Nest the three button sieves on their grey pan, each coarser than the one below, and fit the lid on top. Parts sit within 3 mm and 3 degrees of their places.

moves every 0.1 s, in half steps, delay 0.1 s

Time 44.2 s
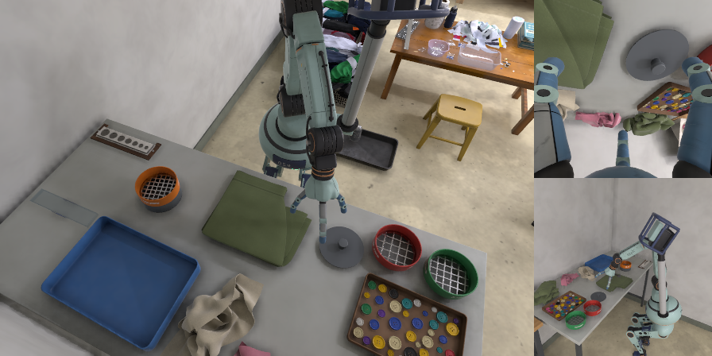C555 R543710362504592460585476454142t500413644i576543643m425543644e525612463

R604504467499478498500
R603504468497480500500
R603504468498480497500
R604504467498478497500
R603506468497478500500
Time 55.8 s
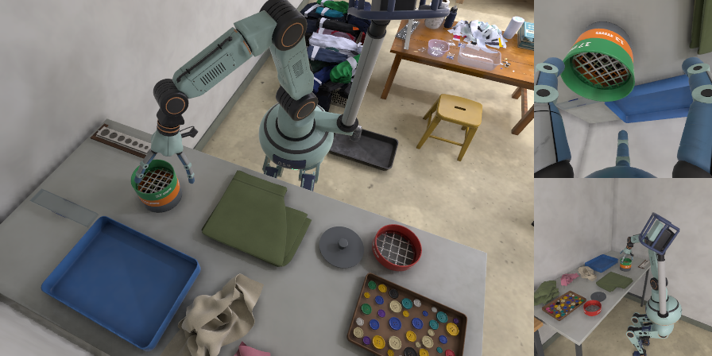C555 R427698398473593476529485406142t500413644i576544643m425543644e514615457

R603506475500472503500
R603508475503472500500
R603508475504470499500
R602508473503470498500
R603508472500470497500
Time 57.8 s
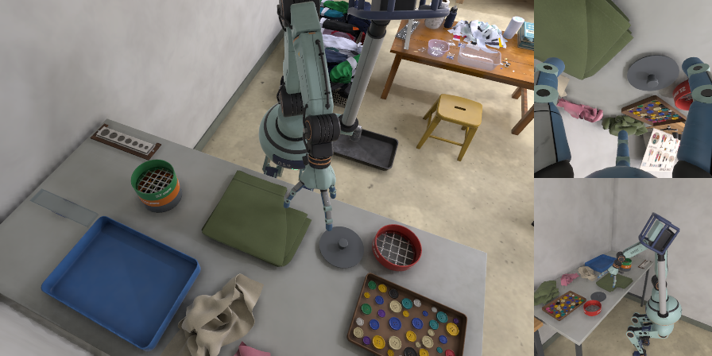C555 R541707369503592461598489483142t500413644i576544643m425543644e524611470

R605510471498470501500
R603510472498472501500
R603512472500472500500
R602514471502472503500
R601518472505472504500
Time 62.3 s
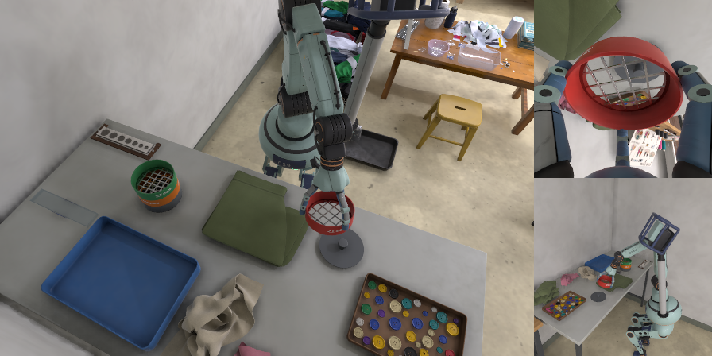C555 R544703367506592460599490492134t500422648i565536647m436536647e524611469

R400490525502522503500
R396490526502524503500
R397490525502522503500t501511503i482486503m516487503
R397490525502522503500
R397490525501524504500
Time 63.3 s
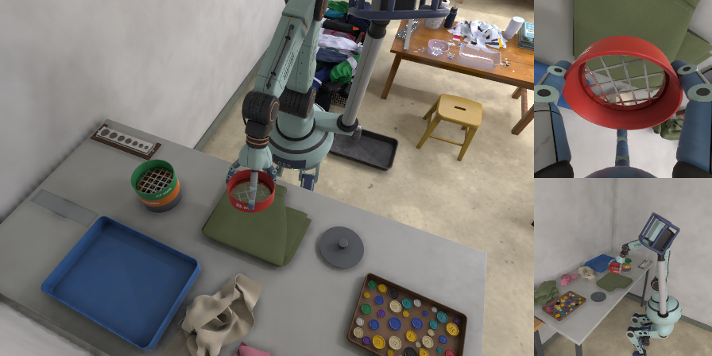C555 R486698382486592464586494450134t500421647i566535647m436535647e532610477

R396490526502522503500t501512504m514488503
R397490525502522503500t502512504
R394492524500524503500t502513504
R396492523500524503500t502513504
R397490525501522504500t502513504i483486503m514488503
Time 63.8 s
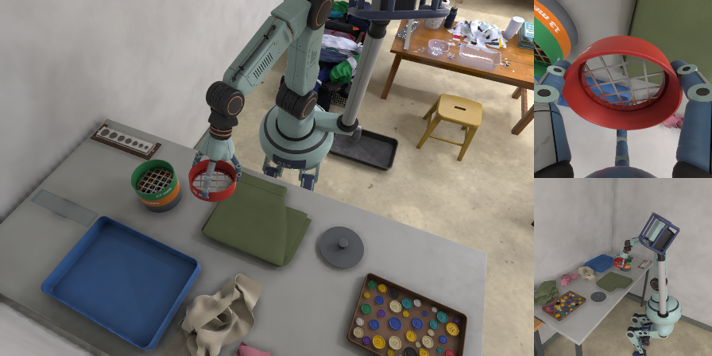C555 R460696389478592468575495434135t500420647i565534647m436534647e530611470

R396492526501522502500t502513504m513488503
R396494523503522498500t502513504
R393496523510522493500t502513504
R396500523513522488500t502513504
R405506522512520486500t502513504m513488502
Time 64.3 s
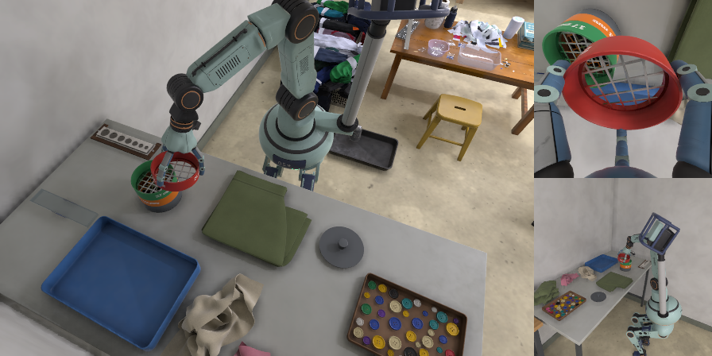C555 R429693397475594477558496419135t500420647i565534647m435534647e513616456

R415508519511518487500t502513504
R435510515507514493500t502513504m512488502
R454510511502510496500t502513504
R476506508500506500500t502513504
Rt502513504i484486503
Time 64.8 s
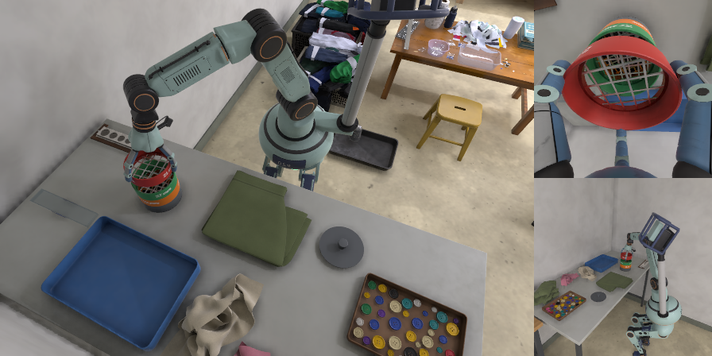C555 R412696402482597487547496412135t500420647i565534647m435534647e498622451

Rt502513504
Rt502513504
R500502500t502513504
R502510499t502513504
R503522498t502514504
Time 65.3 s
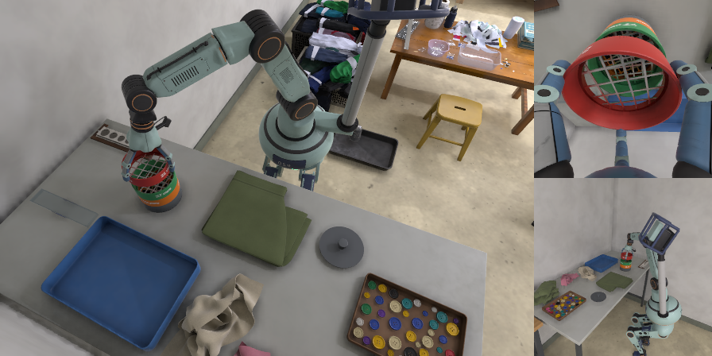C555 R411696402481597487546497411135t500420647i565534647m435534647e498622451

R502528499t502514504m511488503
R502530499500500497500t502513504
R502526499t502513504
R502520499500500500500t502513504m512488502
R500516500t502514504
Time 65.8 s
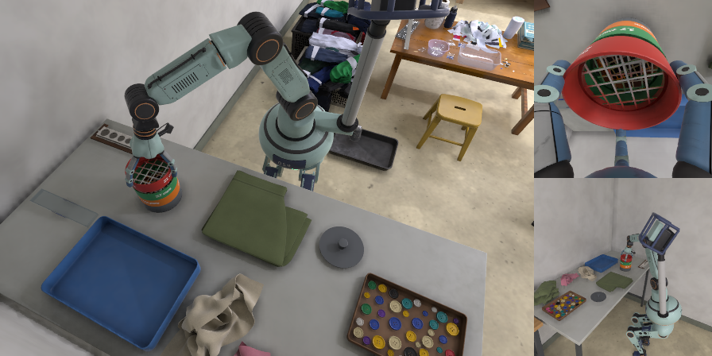C555 R411703402482598487546496411135t500420647i565534647m434533647e497623450

R500510500t502514504
R500506500t502514504
Rt502514504
Rt502514504
Rt502513504
Rt502510503i489490502m509491502
Rt501503501i496497501m503497501
R500500500t500499500i501500500m499500500
Rt500497500i503501500m497501500
Rt500496499i504502500m496502500
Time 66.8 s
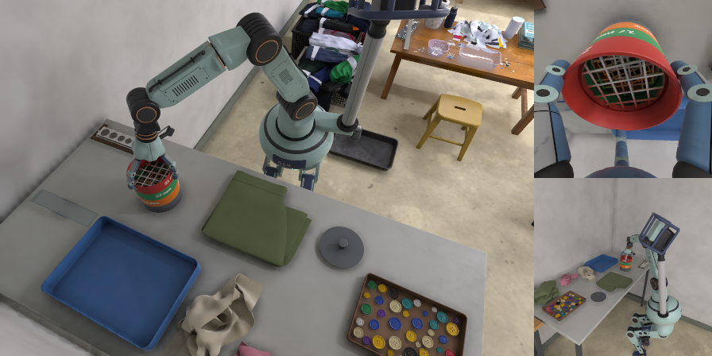C555 R411706402482597487546497411140t500417646i567536647m432535646e496623449

Rt500492496i510507497m490508497
Rt500492495i508507497m493508497
Rt500497498i505505497m496506498
Rt500502501
hold
Ri500501500
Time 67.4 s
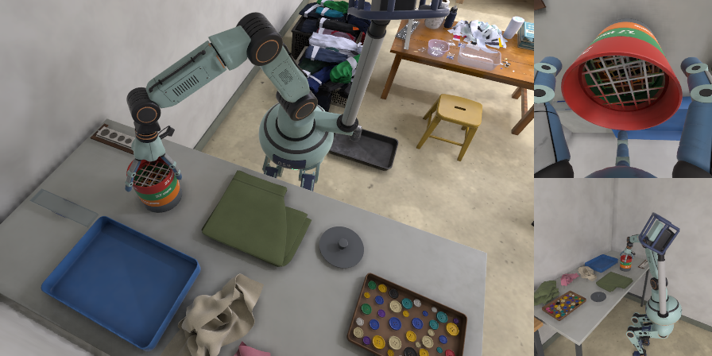C555 R411706402482597487546497411142t500412643i575543644m424543644e497623449

R500496500
R500480500
R500460500
R506438498498498501500
R518428494497494502500t500507503i494497503m505498503
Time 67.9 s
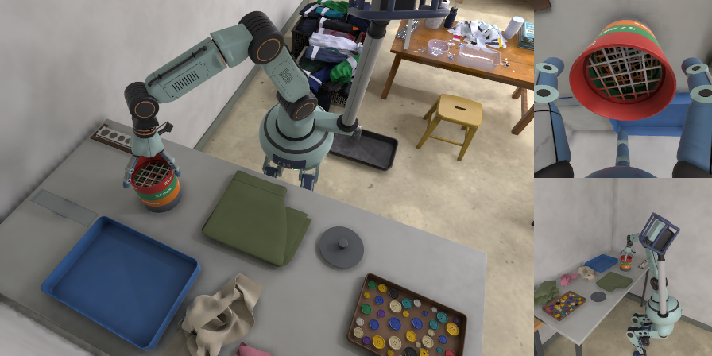C555 R411700402482597487546496411142t500413644i575544644m424543644e497622450

R551446485493490507500t500513503i489494503m510495503
R584476476488486514500i489494502m511494502
R602498473486486518500i489493501m510494501
R603512472486486515500i490494500m510494500
R601518472491484509500t500504500i490494500m510494500
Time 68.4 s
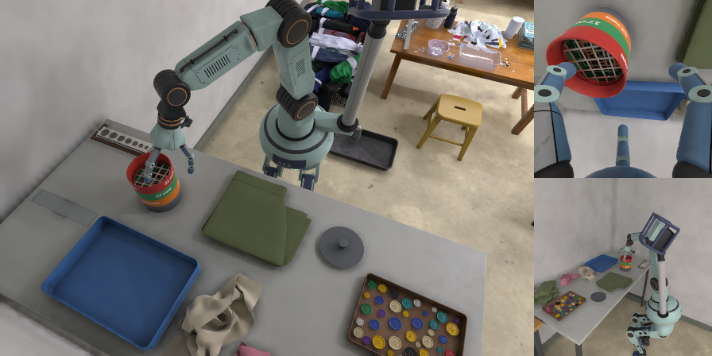C555 R430691396472593475556494417129t500426647i561536647m437536647e515615458

R598520471496484501500t500508500i491495500m510494500
R598520471498484497500t500509500i490494500m510494500
R598522471499484496500t500509500i490494500m510494500
R601522469499484496500t500508500i490494500m510494500
R599522470498484494500t500508500i490494500m510494500
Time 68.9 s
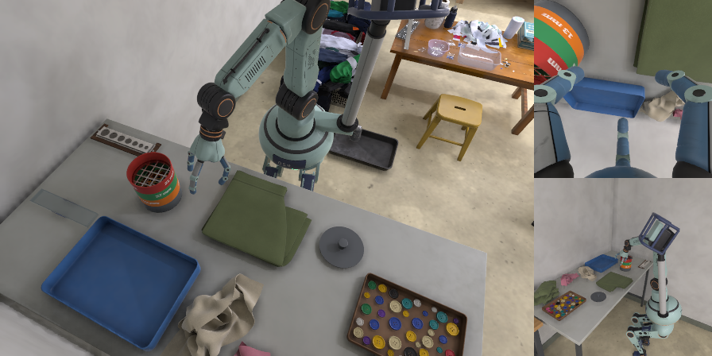C555 R458697388475592468568493427098t500437647i547527647m453527647e528611467

R599522470498482494500t500509500i490494500m510494500
R598520471498482494500t500509500i490494500m511494500
R599520470500484493500t500509500i495497500m509495500
R599522470500484493500t500509500i495497500m505498500
R599522470498482494500t500511500m503498500
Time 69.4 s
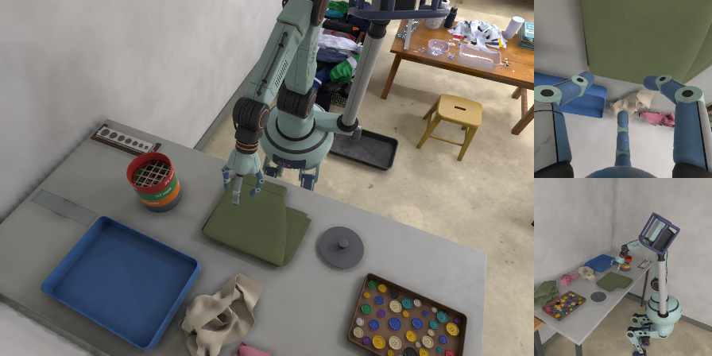C555 R485702379484592464578489438069t500451647i534520647m467519647e529611473

R600522467498482494500t500512500
R599522470499484496500t500502499i495497499m505497499
R601522469498484494500t500506498i490494497m510495497
R601522469500482493500t500503500i500500499m500501500
R600522467500482493500i503502501m497502501
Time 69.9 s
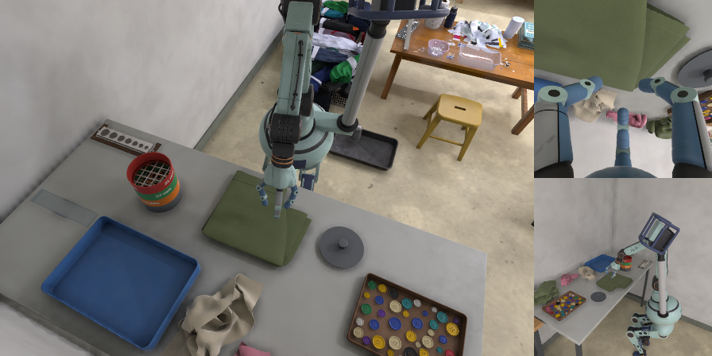C555 R512708371493592461586485451049t500462646i526515645m474515645e526611472

R600524467498484494500
R597524470499484496500
R597526470501484494500
R598528469500484493500m499500500
R588528471499484496500
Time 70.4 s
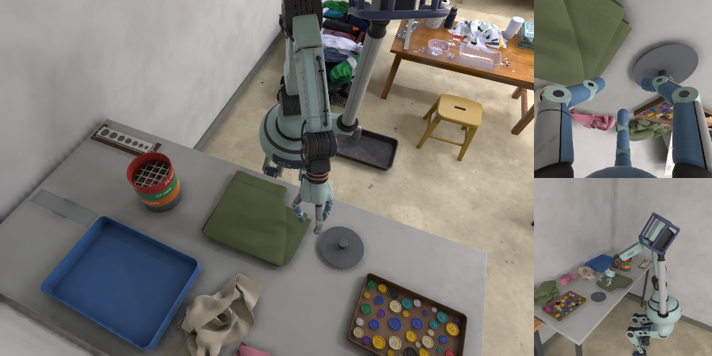C555 R539715362503592461592482464055t500464647i531518647m470518647e525613462

R578528475498486497500
R560524481498490497500
R543520488498492497500
R523510494
hold
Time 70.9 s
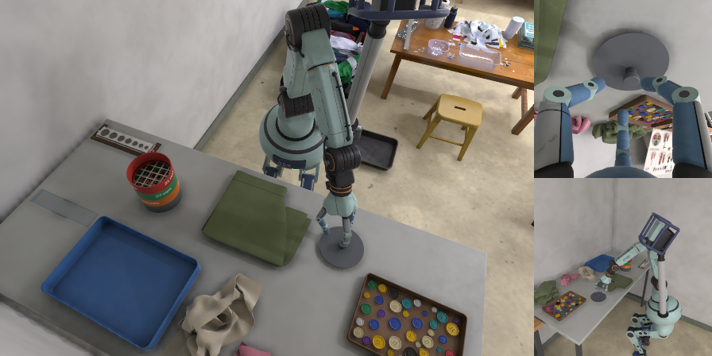C555 R557721357509591460594479474055t500464647i531518647m469518647e528616451

R502500499
hold
R500502497t500506500i495497500m505497500
R507510490500498500500
R514522482t500506500i495497500
R515536484501498502500t500502499i498499499
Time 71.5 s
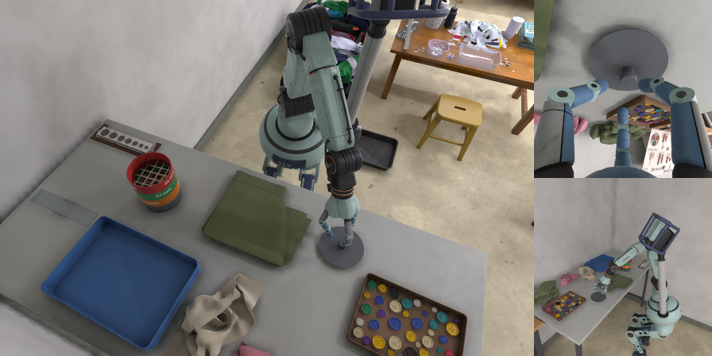C555 R558723356510591460594479475046t500469647i527516647m473516647e529617449

R512542489t500505498i494496498m506497498
R507538493t500505500i495497500m504498500
R502530499t500510500i491495500m509495500
R498518501t500510501i491495501m509495501
R498508501i494496500m507496500
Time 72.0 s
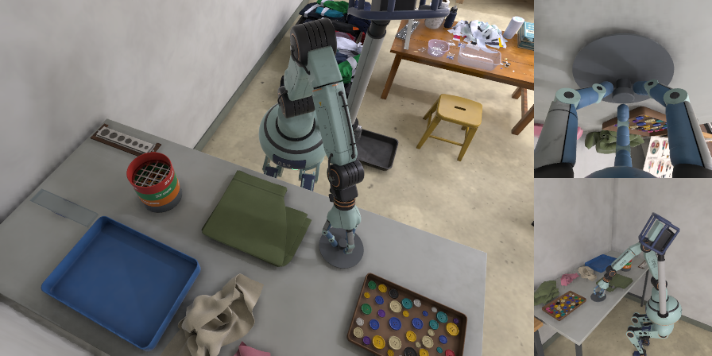C555 R560732353509591461595480475029t500478646i520511647m480512647e532620441

Rt500501499i497498498m502499498
Rt500502497i494496496m505497496
hold
Rt500507498i492496497m507496498
R500496500m507497498
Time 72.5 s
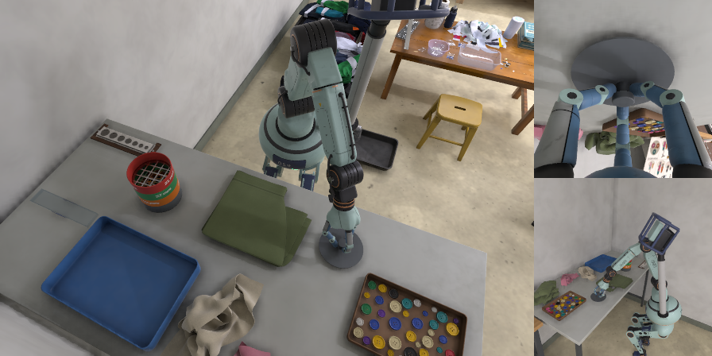C555 R560733353509591461595480475022t500481645i516509646m483509645e532620441

R502480499
R502458499t500505498i492495497
R498434501m507496497
R494418502502504499500
R477412506502512499500t500506498i491494496m508495497
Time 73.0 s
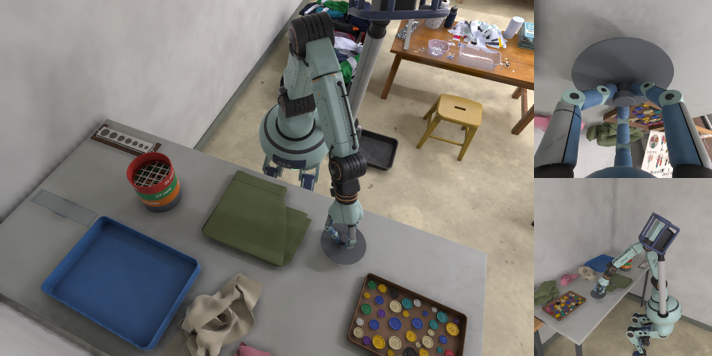C555 R560722353509591461595480475021t500482646i516510647m483510646e530618446

R457416512502518499500t500507497i490494495m509495496
R432432522502522496500t500508497i489493494m510494495
R417452528500522497500
R406468531499522498500
R403480530500522500500m510495496
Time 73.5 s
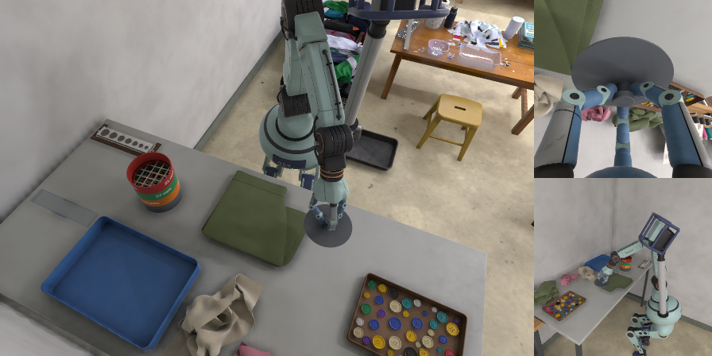C555 R543704359505591460588477458021t500482646i516509646m484509646e525613461

R401484530501522502500
R399484531503522500500
R400486533502522503500
R402488531502522503500
R399486531502524503500
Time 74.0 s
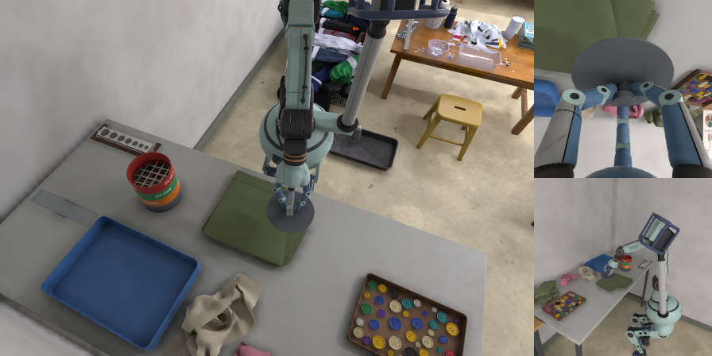C555 R516699368497592460578478442021t500482646i516509646m484509646e525611472

R397486532502524503500
R402486531501522504500
R401486530501522504500
R401486530502524503500
R399486531502524503500
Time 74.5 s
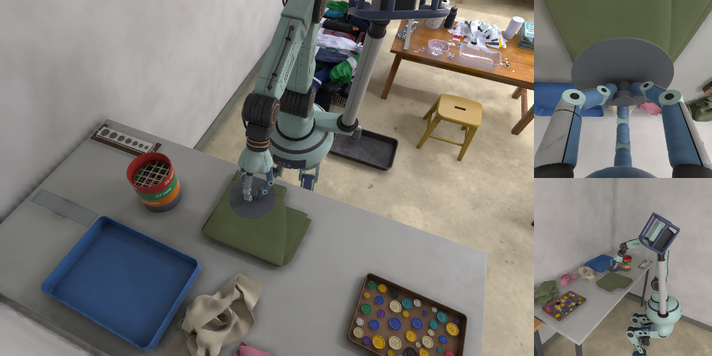C555 R489695377487592463564479426021t500482646i516509646m484509646e529610476

R400488533501522504500
R399488531501522504500
R401486530500524503500
R399486531500524503500
R399488531502522503500
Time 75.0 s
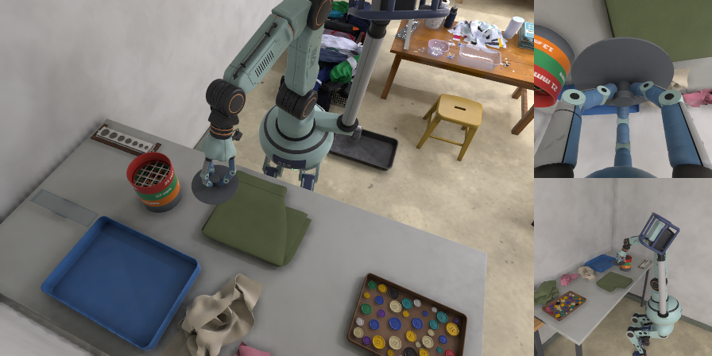C555 R462691386478592466547480414021t500482646i516509646m484509646e530611471

R399488531502522503500
R397488532500524503500
R399490531500524503500
R399494531501522502500
R402498531500522500500
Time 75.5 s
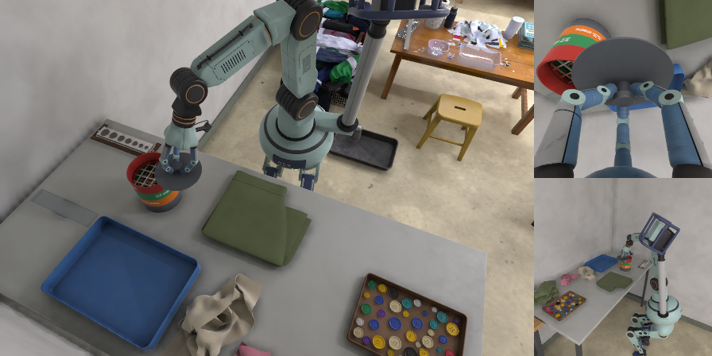C555 R434688395471592472528480406021t500482646i516509646m484509646e522613462

R408504530500520500500
R420508526500518500500
R437510518500514503500
R455508513498510504500
R476506508
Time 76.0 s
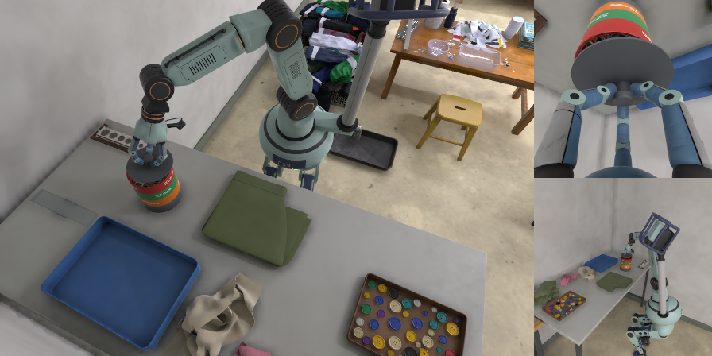C555 R413689402468592477513480403021t500482646i516509646m484509646e509616456

hold
hold
hold
hold
R500512500498502497500
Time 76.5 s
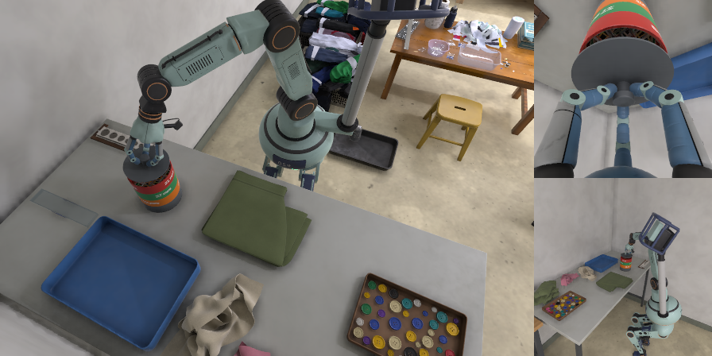C555 R411690402467591476512479403021t500482646i516509646m484509646e508617456

R500524500496502495500
R498528501498500497500
R500524500
R500518500
R500514500
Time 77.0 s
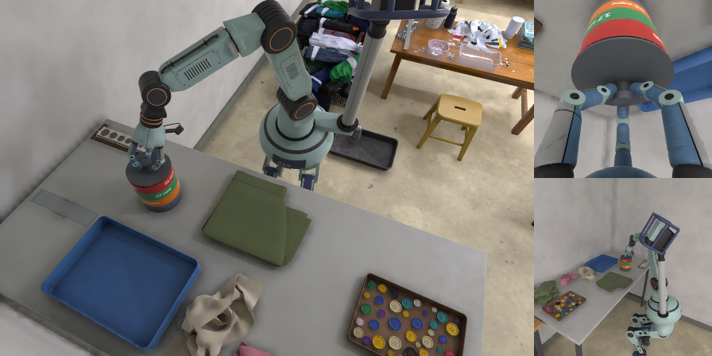C555 R411696402469592475511477403021t500482646i516509646m484509646e506618455

hold
R500504500
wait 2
R500502500t500506498i492495496m507496497
Rt500502499i497498499m503499499
R500500500t500499500i501500500m499501500
Rt500497500i503501500m497501500
Rt500495500i504502500m496502500
Rt500482500i515509500m486508500
R500490500t500479500i513508500m488507500
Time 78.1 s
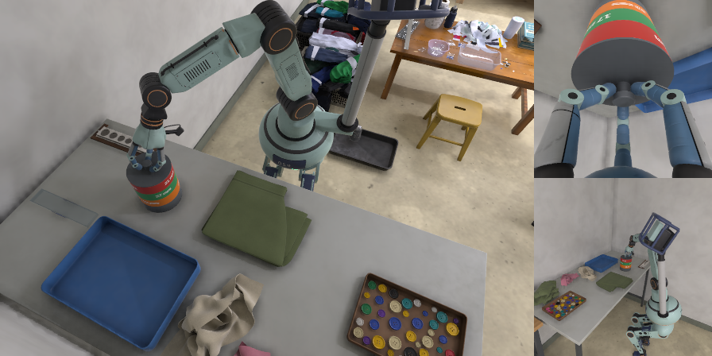C555 R410696402469592475511477403026t500480646i519511647m481511646e506618455

R500476500t500480500
R501454502t500491500
R506438505t500502500i501500500
R517428513t500505501
R524428520t500505500
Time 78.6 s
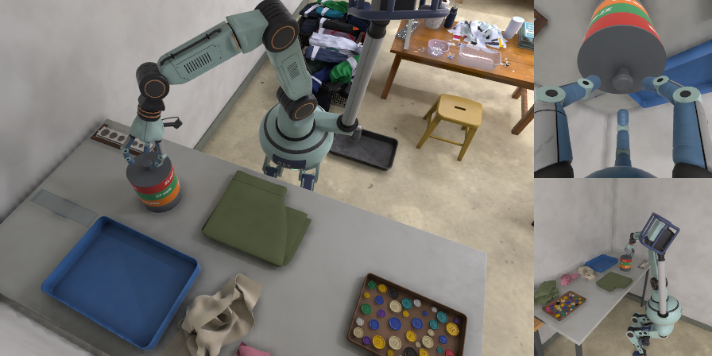C555 R411687403469592475511477403059t500459646i531518647m469518647e508617456

R524438520
R518458514t500501500
R507480507
R502494503
hold
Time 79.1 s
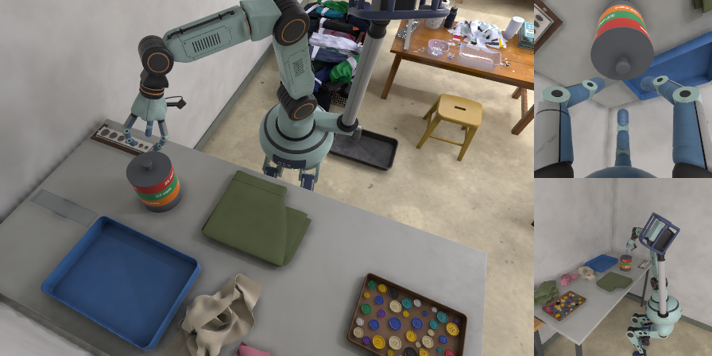C555 R416673407468592475511477403056t500464646i531518647m469518647e514614460

hold
hold
hold
hold
hold
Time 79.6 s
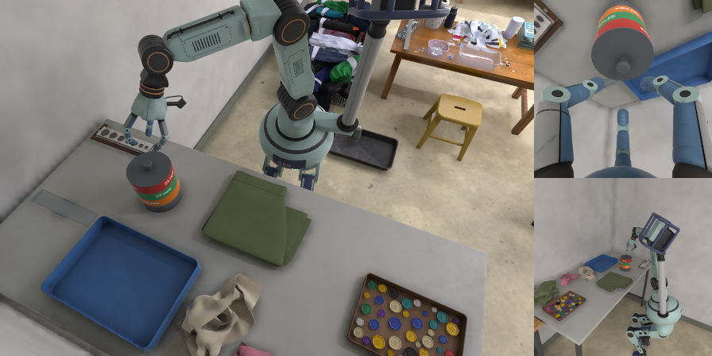C555 R416673407469592475511477403056t500464647i531518647m469518647e514614460

hold
hold
hold
hold
hold
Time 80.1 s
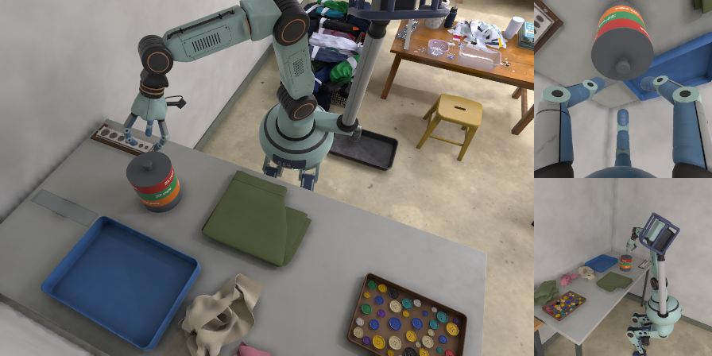C555 R416673407469592475511477403056t500464647i531518647m469518647e514614460

done
